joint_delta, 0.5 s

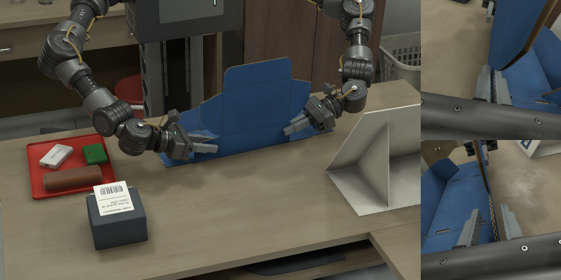R joints 84 35 -114 69 5 51 -106, 649 -126 47, 3 95 -31, 100 -2 2, 31. L joints 80 32 -104 67 -9 51 -114, 648 97 45, -1 -95 -31, -100 1 0, 5. Torso joints 609. Base. Camera 2052 -632 1045, -79 28 -55, 34 94 0

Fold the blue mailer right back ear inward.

R487558517473501507518515 L500501499502501497498497 B500500500
